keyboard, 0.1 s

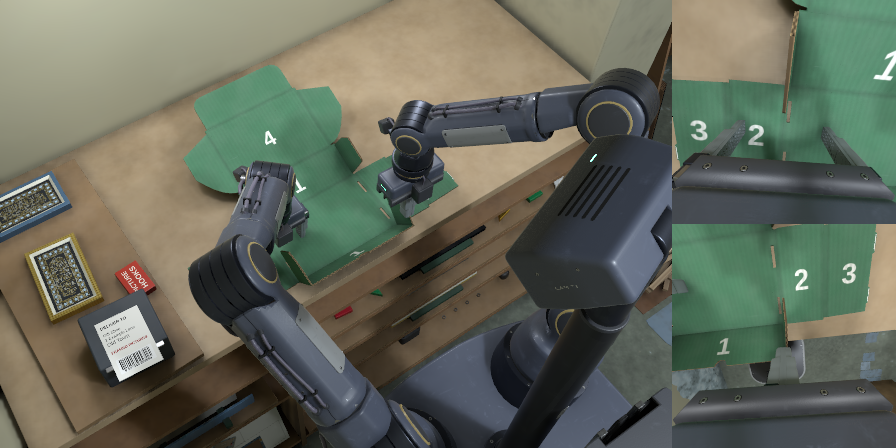R 124 1150 792, 1 100 -1, 84 0 54, 0. L -125 1223 759, -5 100 8, 83 0 56, 109. Base. Camera 1239, -1 83 55, 100 1 0

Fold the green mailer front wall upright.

R> a6 f2 w8 L> r2 i4 j2
